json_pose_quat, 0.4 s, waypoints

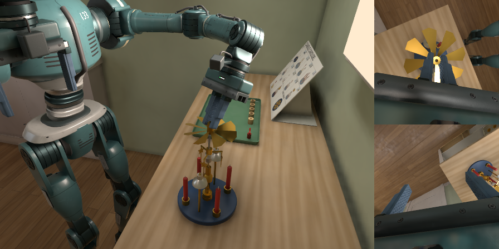R 361 -229 404, 0 0 -100, 0 100 0, 110. L 564 40 278, -14 -45 -88, -96 30 0, 14. Base. Camera 815 -423 598, -48 70 -53, 83 56 -1
{"right": {"position": [0.361, -0.229, 0.404], "rotation": [0.000, 0.000, 1.000, 0.000], "gripper": 0.110}, "left": {"position": [0.564, 0.040, 0.278], "rotation": [0.196, 0.576, -0.781, 0.144], "gripper": 0.014}, "base": [0.000, 0.000, 0.000]}

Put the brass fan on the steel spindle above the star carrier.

{"left": {"position": [0.564, 0.039, 0.264], "rotation": [0.196, 0.584, -0.774, 0.144], "gripper": 0.000}}
